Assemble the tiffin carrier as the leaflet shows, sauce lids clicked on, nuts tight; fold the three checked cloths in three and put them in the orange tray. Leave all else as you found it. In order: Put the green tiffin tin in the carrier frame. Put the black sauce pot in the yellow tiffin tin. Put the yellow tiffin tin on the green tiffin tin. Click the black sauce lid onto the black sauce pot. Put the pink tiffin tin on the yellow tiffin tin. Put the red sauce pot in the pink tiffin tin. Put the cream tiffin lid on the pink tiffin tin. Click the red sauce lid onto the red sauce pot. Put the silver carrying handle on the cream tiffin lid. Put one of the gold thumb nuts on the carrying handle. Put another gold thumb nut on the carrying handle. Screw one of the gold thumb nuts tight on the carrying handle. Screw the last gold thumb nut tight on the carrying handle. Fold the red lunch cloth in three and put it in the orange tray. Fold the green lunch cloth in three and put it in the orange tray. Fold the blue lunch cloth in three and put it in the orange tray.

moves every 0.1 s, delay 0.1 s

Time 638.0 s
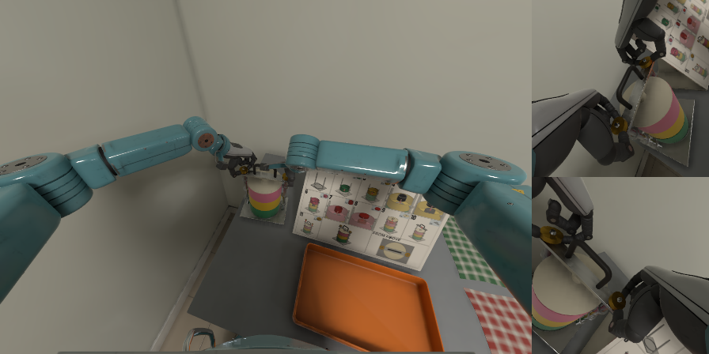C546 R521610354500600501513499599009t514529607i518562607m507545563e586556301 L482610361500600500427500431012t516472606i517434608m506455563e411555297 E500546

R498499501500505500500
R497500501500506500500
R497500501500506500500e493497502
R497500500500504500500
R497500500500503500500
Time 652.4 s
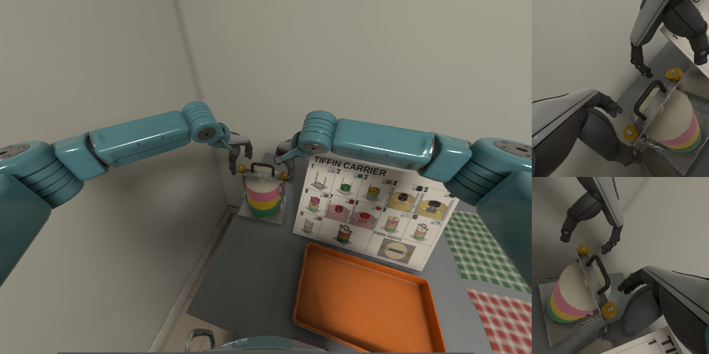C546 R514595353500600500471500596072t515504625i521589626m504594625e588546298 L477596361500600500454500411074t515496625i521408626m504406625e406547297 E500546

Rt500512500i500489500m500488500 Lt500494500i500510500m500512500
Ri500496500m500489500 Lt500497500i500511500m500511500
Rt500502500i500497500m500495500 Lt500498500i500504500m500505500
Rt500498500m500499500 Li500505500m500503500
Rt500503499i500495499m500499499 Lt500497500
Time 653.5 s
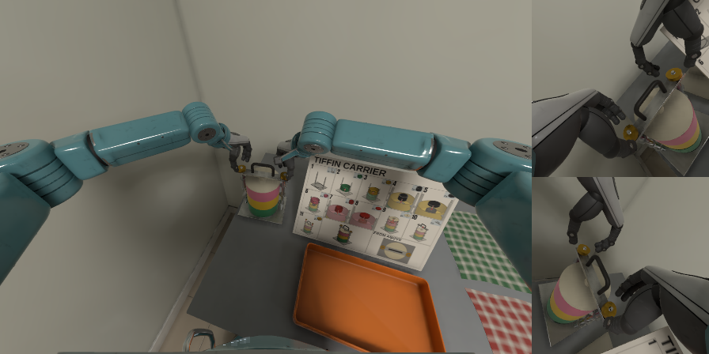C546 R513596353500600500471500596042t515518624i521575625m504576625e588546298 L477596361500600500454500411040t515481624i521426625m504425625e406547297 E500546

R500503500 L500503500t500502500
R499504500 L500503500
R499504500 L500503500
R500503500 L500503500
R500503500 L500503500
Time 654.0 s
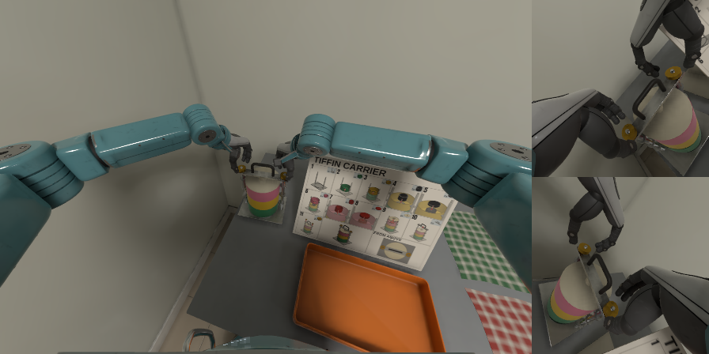C546 R513597353501600500471500596042t515518624i521576625m504576625e587547298 L477597361500600500454500411043t515483624i521424625m504424625e406547297 E500546

R500503500 L500503500
R500503500 L500503500
R500503500 L500503500
R500503500499500501500 L500503500
R500503500 L500503500
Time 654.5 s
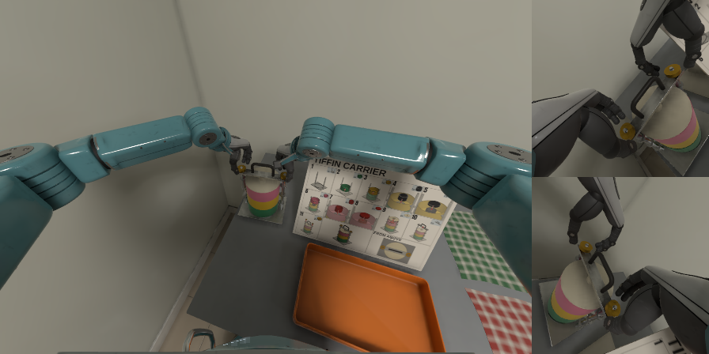C546 R513599353500600500471500596042t515518624i521576625m504576625e587548298 L477599361500600500454500411043t515483624i521424625m504424625e406548297 E500546

R500503500 L500503500
R500503500 L500503500
R500503500 L500503500
R500503500 L500503500500500501500
hold
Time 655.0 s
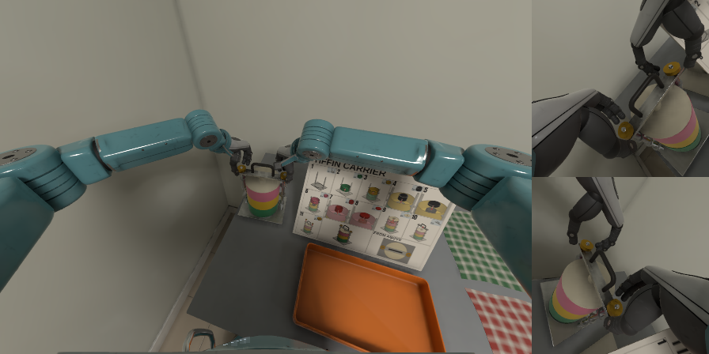C546 R513600353500600499471501596042t515518624i521576625m504576625e587549298 L477600361500600500454500411043t515483624i521424625m504424625e407549297 E500546

hold
R499500500
hold
hold
hold
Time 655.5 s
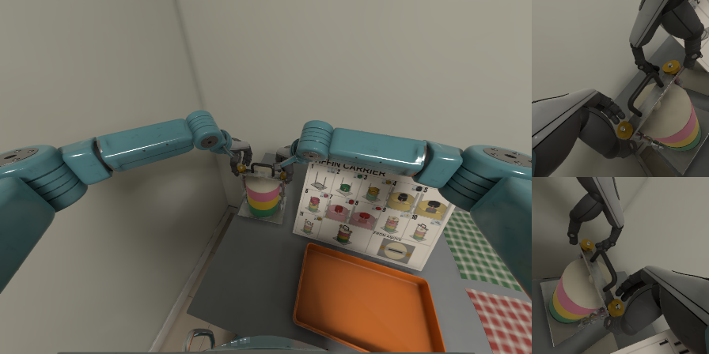C546 R513601353500600499471501596042t515518624i521576625m504576625e587549298 L477601361499600500454500411043t515483624i521424625m504424625e407549297 E500546

Rt500504500i500495500m500495500 Lt500495500i500504500m500504500
Li500505500
Rt500504500i500495500m500495500 Lt500495500m500504500
Rt500504500i500495500m500495500 Lt500496500i500505500m500504500
Ri500495500m500495500 Lt500496500i500504500m500504500
Rt500503500i500494500m500495500 Lt500496500i500505500m500504500
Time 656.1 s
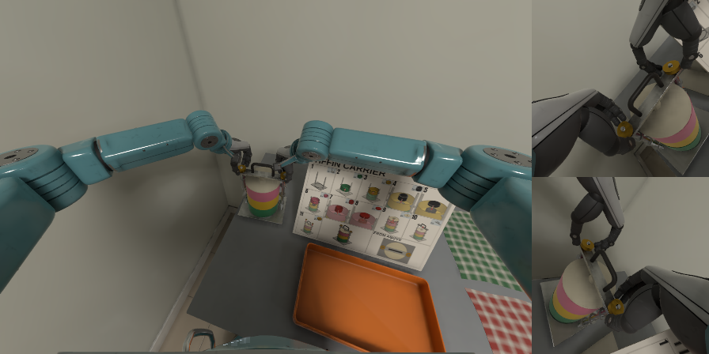C546 R513601353500600499471501596031t516523624i521569626m504569626e587549298 L477601361499600500454500411032t515477624i521430625m504430625e407549297 E500546

Rt500504500i500494500m500495500 Lt500496500i500505500m500504500
Rt500499500i500499500m500495500 Lt500496500i500505500m500504500
Rm500495500 Lt500501500i501500500m500504500
Rm500494500 Li500499500m500504501
R500501500500499500500t500506499i500494499m500498499 Lm500504501
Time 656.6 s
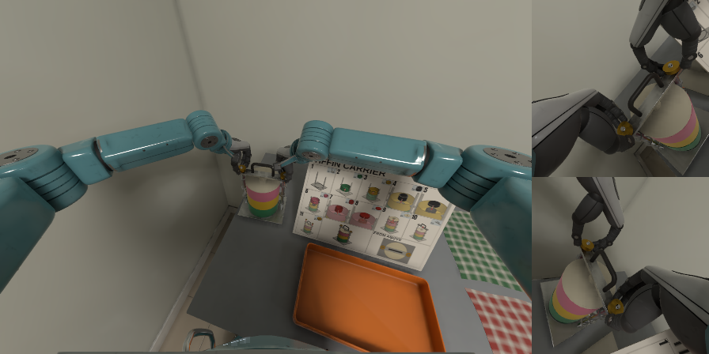C546 R513601353500600499471500596026t516523624i521566626m504562626e587549298 L477601361499600500454500411025t515475625i521434626m504435625e407549297 E500546

Rt500512498i500491498m500497498 Lt500495499i500504499m500500499
Rt501518496i500488496m500496497 Lt501490498i500507498m500501498
L500501499i500506499
R500500500t500515497i499491498m500495498 Li499506499m500502499
Rt500511498i499493499 Lt501490498i499507498m500503499
Rm500496499 Li499508498
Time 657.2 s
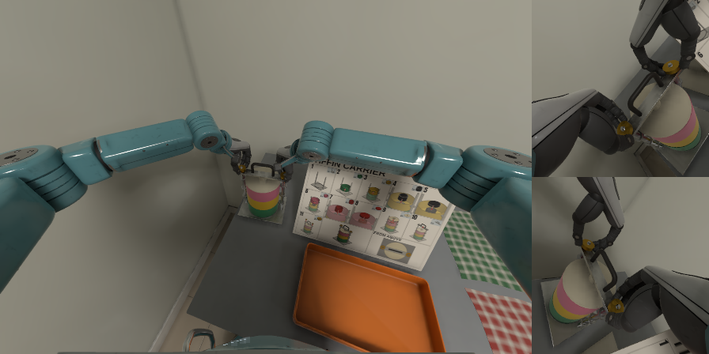C546 R513601353500600499471500596022t516525624i521562625m504562625e587549298 L477601361499600500454500411023t515473624i521435626m504436625e407549297 E500546

Li500508498
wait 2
R501501500t500513497i500492497m501495498 L501500500t501488497i500509497
R502501500t501516496i499491497 Lt501486496i499511497m500504499
R503501499i499490497 L503500499
R504500499t501518495i499489496m500494497 L504500499
R505501499t501520494i499487495m500493497 L505500499t502484496i500511497
R505501499t501521493i499485494m500492496 L505500499t503482495i500513496m501505498
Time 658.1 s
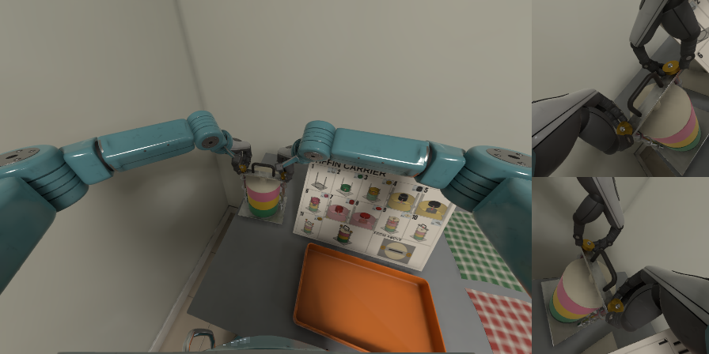C546 R514601352499600500470500595021t516526624i521563626m504562625e588549298 L478601361499600500455500411022t514472624i521435625m504436625e407549297 E500546

R506501500 L506501499t503480494i500514496
R506501500 L506502499t503478493i499514495
R506501500m501492497 L506502499
hold
R505501500
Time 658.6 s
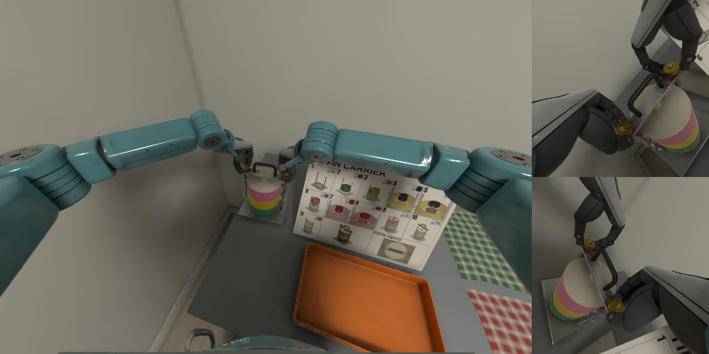C546 R515601352499600500470500595021t516527624i521563625m504562625e590550297 L480600361499600500455500411021t514473624i521436625m504437624e409549298 E500546

L504504499
hold
hold
R503501501500503499500
R504501501500505499500
R504500501500505499500
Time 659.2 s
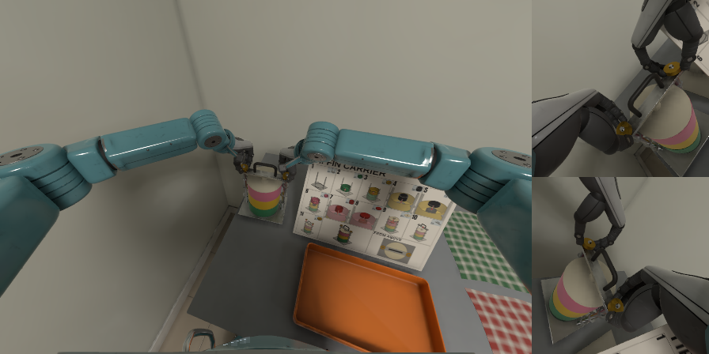C546 R515601352499600500471500596021t516527624i521563625m505562625e590550297 L480600361499600500455500411021t514472624i521436625m504437624e409549298 E500546

R504500501499505499500
R504500501499505500500 Lt505478493
R504500501500505500500
R504500501500504499500
hold
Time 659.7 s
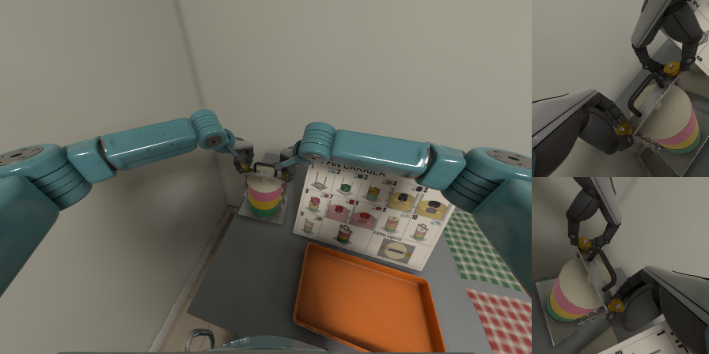C546 R515601352499600500479500598021t516527624i521563625m505563625e589550298 L480600361499600500455500411021t514472624i521436625m504437624e409549298 E500546

hold
R504500501500503500500
R504500501500504500500
R504500501500505499500
R504500501500506499500
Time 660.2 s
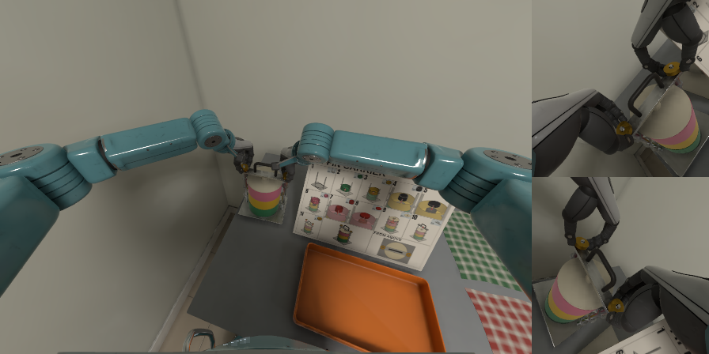C546 R515601352499600500483500599021t515527624i521563625m505563626e588550298 L480600361499600500455500411021t515472624i521436625m504437624e409549298 E500546

R504500501500506499500
R504500501499505500500 Lm500504499
R504500501499504500500 L503504499500500500500
hold
hold
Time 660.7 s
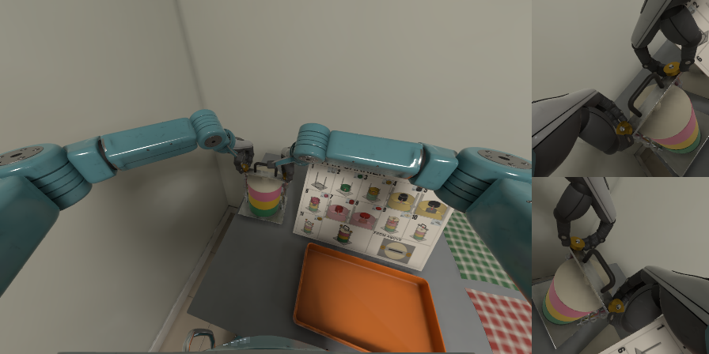C546 R515601352499600500490500600021t514527624i521562625m505563626e586551299 L480600361499600501455500411021t515472624i521436625m504437625e409549298 E500546

R504500501500503499500
R504500501500505499500
R504500501500506500500
R504500501500506500500t505521494i499487496m500490496
R504500501500506499500
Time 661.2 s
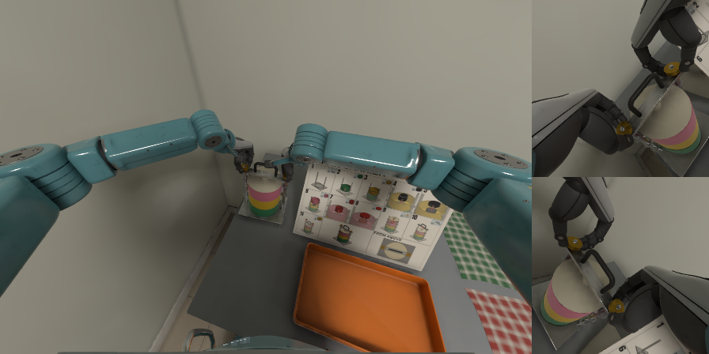C546 R515601352499600500495500600020t513527624i521562625m505563626e585551299 L480600361499600501455500411021t515472624i521436625m504437625e409549298 E500546

R504500501500505499500
Re499496501
R505501501499502500500
hold
Rt507521494
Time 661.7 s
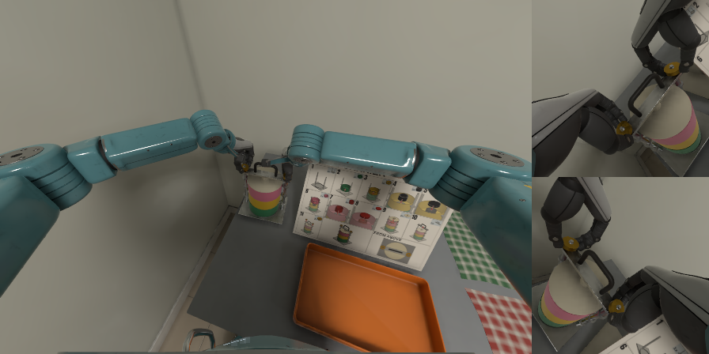C546 R515601352499600500500500600020t513527624i522561625m505563626e584550299 L480600361499600501455500411021t515472624i521436625m504437625e409549298 E500546

hold
R504500501500503499500
R504500501500505499500
R504501501500505499500
R505501501500506500500
R505500500500506500500
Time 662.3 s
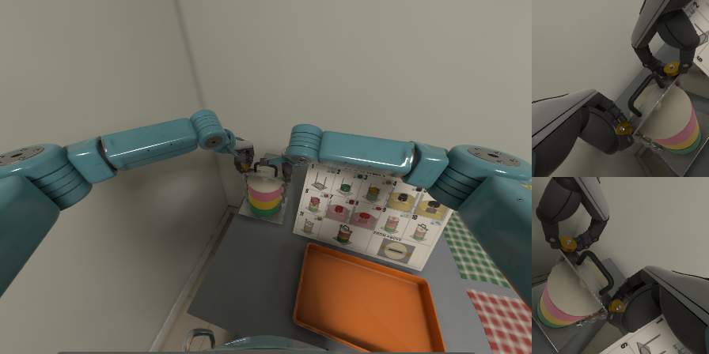C546 R515601352500600500504500600020t515527624i522561625m505563626e583550300 L480600361499600501455500411021t515472624i521436625m504437625e409549298 E500546

R505500500500506499500
R504500501500505499500
L501504498
hold
hold
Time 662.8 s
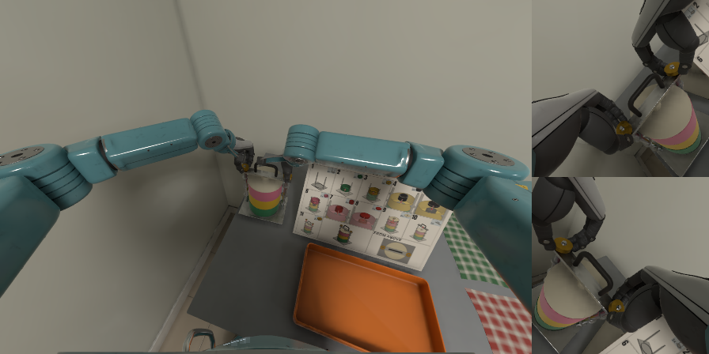C546 R515601352499600500511500599020t515527624i522561625m505563626e582551300 L480600361500600501454501411021t514471624i521435625m504436625e409549298 E500546

R503500501 L500504498
R502500501 L499504498
R501500501t506521493 L498504499t506479493i500516495m500504499
R501500501 L498503499
R501500501 L498502499
R500500501 L498501498
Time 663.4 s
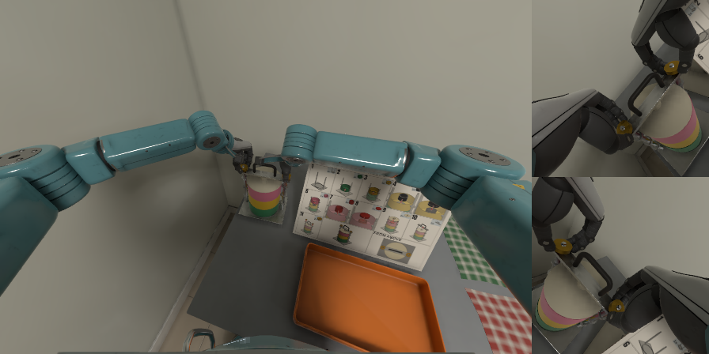C546 R514601352500600500511500599020t515527624i522561625m505563626e581551300 L479601361499600501455500411021t516471624i522435625m504436625e408549297 E500546

R500500501500502500500 L498501499
R500500501 L498501499
L499500499
hold
hold
hold
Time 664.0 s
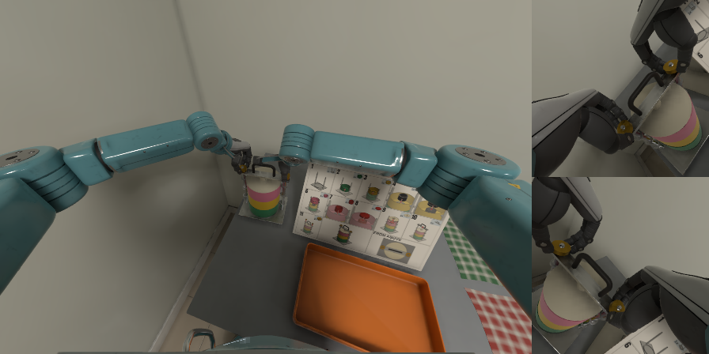C546 R513601353500600500511500599019t515527624i521560625m505563626e579551301 L478601361500600500454500411020t517471624i522434626m504436625e407549297 E500546

Lt503480494i498518494
Rt507522493
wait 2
L499500500500502500500
L499500500500504500500
L499500500500504500500
L499500500500504500500
L499500500500505500500t501480493
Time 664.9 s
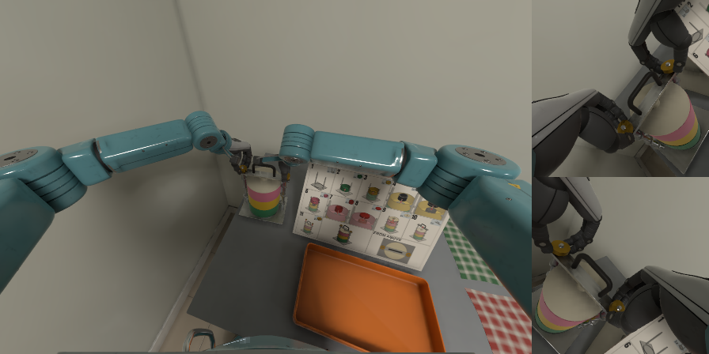C546 R513601353500600500512500599019t516527624i521560625m505563626e579551301 L478601361500600501451500413020t517471624i522434626m504437625e406549297 E500546

L499500500500505500500
hold
hold
hold
L500500500500502500500
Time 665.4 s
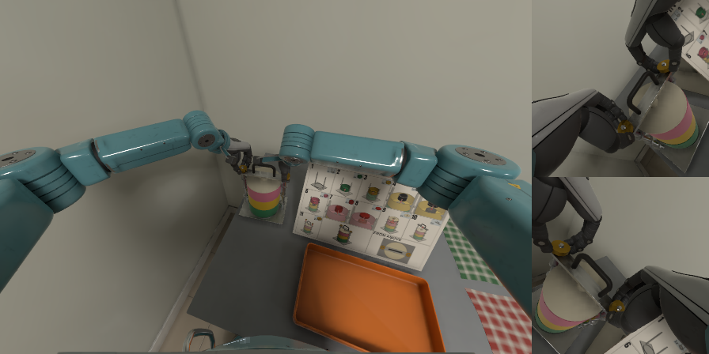C546 R513601353500600500512500599019t516527624i521560625m505563626e579551301 L478601361500600501446501416020t518470624i522434626m504437625e406549297 E500546

L500500500500504500500t499481493
L500500500499505500500
L500500500499505501500
L500500500500505501500
L500500500500505500500t497481494m501502500
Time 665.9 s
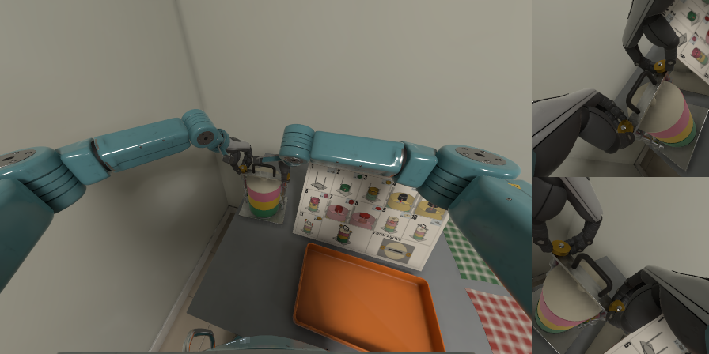C546 R513601353500600500512500599019t516527624i521560625m505563625e579551301 L478601361500600500440500420020t518470624i521434626m504437625e406549297 E500546

hold
L499500499500502500500
hold
L500500499
hold
L500500500500502500500t495481493i499519493
